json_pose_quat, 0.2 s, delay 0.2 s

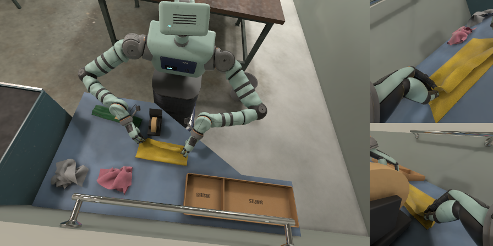R 522 -126 21, 13 55 -82, 92 24 31, 0, tips 12 36 105, 18 43 106, 3 42 106. L 556 94 21, 16 -25 -96, -96 17 -21, 0, tips 14 -35 103, 18 -47 105, 3 -47 104. Base. Camera 810 32 875, -44 5 -90, -11 99 11
{"right": {"position": [0.522, -0.126, 0.021], "rotation": [0.112, -0.552, -0.779, -0.276], "gripper": 0.000, "thumb": [0.012, 0.036, 0.105], "index": [0.018, 0.043, 0.106], "middle": [0.003, 0.042, 0.106]}, "left": {"position": [0.556, 0.094, 0.021], "rotation": [0.014, 0.625, -0.766, 0.149], "gripper": 0.000, "thumb": [0.014, -0.035, 0.103], "index": [0.018, -0.047, 0.105], "middle": [0.003, -0.047, 0.104]}, "base": [0.000, 0.000, 0.000]}

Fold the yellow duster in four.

{"right": {"position": [0.539, -0.126, 0.055], "rotation": [0.119, -0.581, -0.763, -0.259], "thumb": [0.014, 0.052, 0.099], "index": [0.016, 0.032, 0.101], "middle": [0.004, 0.035, 0.103]}, "left": {"position": [0.569, 0.095, 0.048], "rotation": [0.032, 0.623, -0.767, 0.147], "thumb": [0.015, -0.044, 0.100], "index": [0.017, -0.040, 0.102], "middle": [0.003, -0.044, 0.103]}}
